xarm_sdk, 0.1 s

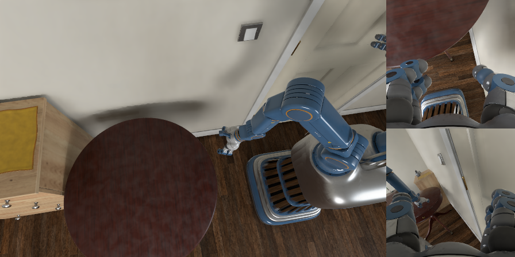R 392 -113 1186, 39 92 -7, 82 -38 -43, 115, tips 0 -72 116, 15 70 117, -15 70 117. L 201 538 864, 10 48 -87, 98 -18 1, 65, tips 0 45 116, 15 -43 117, -15 -43 117. Camera -98 736 1890, 36 -6 -93, -16 -99 0
right.set_servo_cartesian([392.4, -112.7, 1186.1, -99.3, -64.4, -14.5])
right.set_gripper_position(850)
right.move_thumb(0.0, -71.6, 115.8)
right.move_index(15.3, 70.4, 117.4)
right.move_middle(-15.3, 70.4, 117.4)
left.set_servo_cartesian([201.1, 537.8, 864.4, 179.0, -29.2, 80.2])
left.set_gripper_position(484)
left.move_thumb(0.0, 44.9, 115.8)
left.move_index(15.2, -43.0, 117.4)
left.move_middle(-15.2, -43.0, 117.4)

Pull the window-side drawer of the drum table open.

right.set_servo_cartesian([392.5, -112.6, 1186.0, -99.3, -64.4, -14.5])
left.set_servo_cartesian([172.8, 528.7, 816.1, 185.7, -35.7, 78.7])
left.set_gripper_position(488)
left.move_thumb(0.0, 45.7, 115.7)
left.move_index(15.2, -43.9, 118.0)
left.move_middle(-15.2, -43.9, 118.0)
